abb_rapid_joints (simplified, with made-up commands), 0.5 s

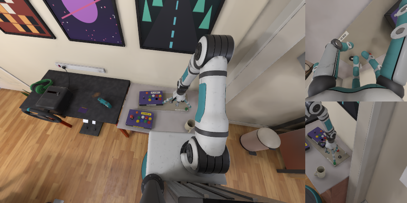R joints -1 51 112 1 16 7, 514 13 74, 0 0 -100, 99 -12 0, 31, tips 0 -24 147, 112 -36 129, 14 19 147, -14 19 146, -112 -36 130. Torso joints 696. Camera 8 191 971, 48 3 -87, 6 -100 0
MoveAbsJ [-1.3,50.8,112.4,1.2,16.5,6.8], v10, fine, tool0;
g_MoveTo 31.2;
Set_thumb [0.0,-23.9,146.7];
Set_index [112.4,-36.4,129.1];
Set_middle [13.9,18.8,146.7];
Set_ring [-14.1,18.9,146.4];
Set_little [-112.0,-36.2,129.7];
Set_torso [696.3];

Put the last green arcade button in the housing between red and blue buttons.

MoveAbsJ [10.7,51.1,116.1,-0.3,12.9,-5.2], v200, fine, tool0;
g_MoveTo 31.3;
Set_thumb [0.0,-23.6,146.6];
Set_index [112.5,-36.5,128.9];
Set_middle [13.9,19.0,146.7];
Set_ring [-13.9,18.9,146.4];
Set_little [-112.2,-36.2,129.5];
